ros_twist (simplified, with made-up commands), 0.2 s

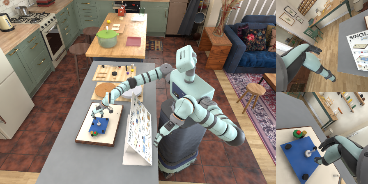R 707 -149 126, 1 -4 -100, 96 -28 2, 30, tips 12 18 104, 20 60 105, 5 61 106. L 496 334 390, 0 -1 -100, -98 -20 0, 81, tips 13 10 103, 18 -89 104, 3 -90 105. Base. Camera 807 667 1089, -34 -65 -68, -89 45 1

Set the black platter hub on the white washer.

right_twist: {linear: {x: -0.105, y: -0.188, z: 0.018}, angular: {x: 0.00, y: -0.01, z: -0.55}}
right_gripper: {position: 0.045}
right_thumb: {thumb_x: -0.001, thumb_y: -0.049, thumb_z: 0.003}
right_index: {index_x: 0.000, index_y: 0.048, index_z: 0.000}
right_middle: {middle_x: 0.003, middle_y: 0.047, middle_z: -0.003}
left_twist: {linear: {x: 0.000, y: -0.003, z: 0.001}, angular: {x: 0.00, y: 0.00, z: 0.00}}
left_gripper: {position: 0.081}
left_thumb: {thumb_x: 0.000, thumb_y: 0.000, thumb_z: 0.000}
left_index: {index_x: 0.000, index_y: 0.000, index_z: 0.000}
left_middle: {middle_x: 0.000, middle_y: 0.000, middle_z: 0.000}
cmd_vel: {linear: {x: 0.000, y: 0.000}, angular: {z: 0.00}}
